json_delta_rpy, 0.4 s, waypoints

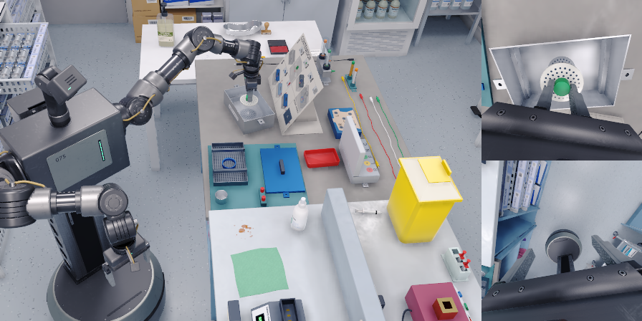R 555 -100 253, 0 0 -100, 0 -100 0, 110. L 68 851 105, 1 -1 -100, -79 61 -1, 28. Base. Camera 1319 -423 1532, -49 49 -72, 68 74 4

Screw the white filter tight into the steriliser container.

{"right": {"position": {"x": 0.1, "y": -0.1, "z": -0.1}}, "left": {"position": {"x": 0.2, "y": -1.7, "z": -53.7}, "rotation": {"roll": 0.6, "pitch": 0.3, "yaw": 0.0}, "grip": 0.00}}
